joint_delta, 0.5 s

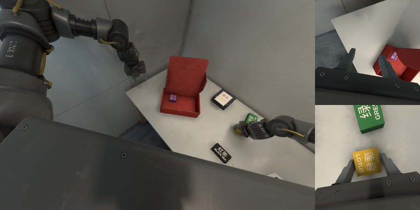R joints 69 63 -113 105 -40 -41 -28, 455 -474 18, 35 -21 -91, -51 -86 0, 65. L joints 104 34 -117 104 -59 -3 -1, 565 237 214, 21 -9 -97, 33 -93 16, 60. Torso joints 805. Base. Camera 116 16 705, 50 12 -86, 23 -97 0

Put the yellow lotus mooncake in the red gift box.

R500500500499500501500494 B500500500
